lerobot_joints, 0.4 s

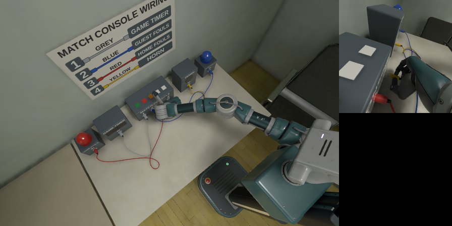R joints 79 -14 -102 39 -124 101 -22, 656 60 34, 37 -5 -93, -10 -99 1, 1, tips 18 35 106, 19 56 108, 7 45 63, -10 43 56, -22 41 51. Torso joints 613. Base. Camera 255 325 1042, 33 -20 -92, -60 -80 -4
{"j1.pos": 79.2, "j2.pos": -14.0, "j3.pos": -102.1, "j4.pos": 38.8, "j5.pos": -124.4, "j6.pos": 100.8, "j7.pos": -21.9, "grip.pos": 1, "thumb_x.pos": 18.0, "thumb_y.pos": 34.6, "thumb_z.pos": 106.4, "index_x.pos": 19.2, "index_y.pos": 55.9, "index_z.pos": 107.9, "middle_x.pos": 6.7, "middle_y.pos": 45.0, "middle_z.pos": 62.5, "ring_x.pos": -10.5, "ring_y.pos": 42.6, "ring_z.pos": 56.1, "little_x.pos": -21.7, "little_y.pos": 41.3, "little_z.pos": 51.0, "t1.pos": 612.9, "forward.pos": 0.0, "left.pos": 0.0, "turn_left.pos": 0.0}

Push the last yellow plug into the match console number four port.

{"j1.pos": 77.9, "j2.pos": -13.4, "j3.pos": -98.7, "j4.pos": 38.4, "j5.pos": -129.3, "j6.pos": 99.8, "j7.pos": -25.5, "grip.pos": 0, "thumb_x.pos": 18.9, "thumb_y.pos": 42.7, "thumb_z.pos": 102.4, "index_x.pos": 20.4, "index_y.pos": 48.1, "index_z.pos": 103.1, "middle_x.pos": 6.7, "middle_y.pos": 45.6, "middle_z.pos": 63.1, "ring_x.pos": -10.7, "ring_y.pos": 42.8, "ring_z.pos": 56.0, "little_x.pos": -20.9, "little_y.pos": 40.5, "little_z.pos": 51.7, "t1.pos": 614.4, "forward.pos": 0.1, "left.pos": 0.0, "turn_left.pos": 0.0}
